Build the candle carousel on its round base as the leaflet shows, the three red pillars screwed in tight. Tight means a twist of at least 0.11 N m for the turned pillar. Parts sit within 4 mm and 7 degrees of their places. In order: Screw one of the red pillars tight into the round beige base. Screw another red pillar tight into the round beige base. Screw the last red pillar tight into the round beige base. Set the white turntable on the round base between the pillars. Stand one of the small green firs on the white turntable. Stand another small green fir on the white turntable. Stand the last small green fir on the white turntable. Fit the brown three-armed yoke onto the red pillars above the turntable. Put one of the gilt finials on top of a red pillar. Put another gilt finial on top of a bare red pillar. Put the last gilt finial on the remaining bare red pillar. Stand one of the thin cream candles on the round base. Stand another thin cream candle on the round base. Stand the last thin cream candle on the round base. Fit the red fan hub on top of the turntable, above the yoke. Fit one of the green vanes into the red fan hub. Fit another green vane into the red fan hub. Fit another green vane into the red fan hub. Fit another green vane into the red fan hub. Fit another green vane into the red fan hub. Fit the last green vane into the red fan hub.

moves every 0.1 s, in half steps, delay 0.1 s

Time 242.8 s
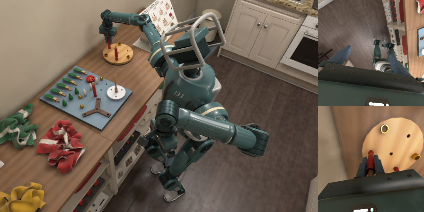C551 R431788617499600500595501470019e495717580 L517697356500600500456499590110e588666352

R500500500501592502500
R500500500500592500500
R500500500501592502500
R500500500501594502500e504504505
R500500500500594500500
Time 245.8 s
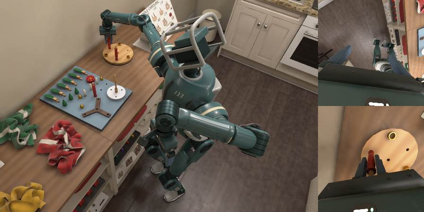C551 R431788617500600499600500505020e494717580 L517697356500600500456499590110e588666351

R500500500500594500500
R500500500500594500500
R500500500500592500500
R500500500500592500500
R500500500500594500500e500508503
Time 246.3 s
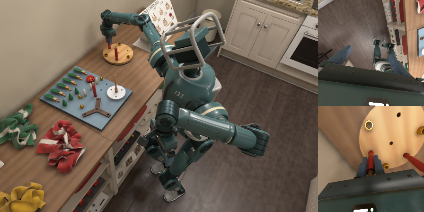C551 R431788617499600499567500426019e494716580 L517697356500600500456499590110e588666351

R500500500499594498500
R500500500500594500500
R500500500500586500500
R500500500499552498500
R500500500499518498500
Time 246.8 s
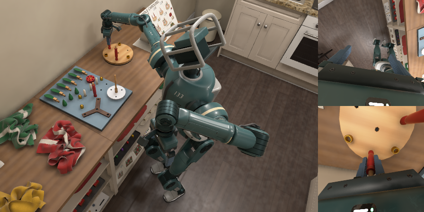C551 R431788617499600500486499401019e494717580 L517697356499600500456499590110e588666352

hold
hold
R500500500500460500510
R500500500500422500500
R500500500499408498500
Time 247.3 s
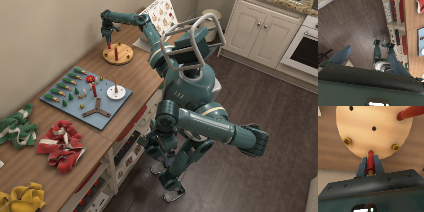C551 R431788617499600500490500401023e494717580 L517697356500600500456499590110e588666352

R499502498499406498500
R500502500500408500500
R500500500501408502500
R501498502500408500500
R500500500500408500500
